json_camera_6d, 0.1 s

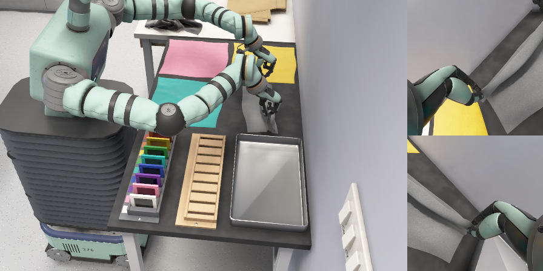R 207 -71 1372, -6 71 70, 99 12 -4, 0, tips 13 34 104, 14 46 104, 5 38 53. L 215 -215 1519, -5 71 70, -99 -10 3, 0, tips 12 -32 104, 14 -44 104, 5 -38 52. Base. Camera 973, 0 -72 -70
{"right": {"position": [0.207, -0.071, 1.372], "rotation": [0.108, -0.693, 0.713, 0.992, 0.117, -0.036], "gripper": 0.000, "thumb": [0.013, 0.034, 0.104], "index": [0.014, 0.046, 0.104], "middle": [0.005, 0.038, 0.053]}, "left": {"position": [0.215, -0.215, 1.519], "rotation": [-0.095, 0.694, -0.714, -0.994, -0.105, 0.031], "gripper": 0.000, "thumb": [0.012, -0.032, 0.104], "index": [0.014, -0.044, 0.104], "middle": [0.005, -0.038, 0.052]}, "base": [0.000, 0.000, 0.000]}

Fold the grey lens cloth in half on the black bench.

{"right": {"position": [0.213, -0.073, 1.371], "rotation": [0.108, -0.692, 0.713, 0.985, 0.174, 0.020], "gripper": 0.000, "thumb": [0.014, 0.042, 0.100], "index": [0.015, 0.038, 0.101], "middle": [0.005, 0.038, 0.053]}, "left": {"position": [0.222, -0.215, 1.516], "rotation": [-0.095, 0.694, -0.713, -0.985, -0.168, -0.031], "gripper": 0.001, "thumb": [0.014, -0.039, 0.101], "index": [0.015, -0.038, 0.102], "middle": [0.005, -0.037, 0.053]}, "base": [0.000, 0.000, 0.000]}
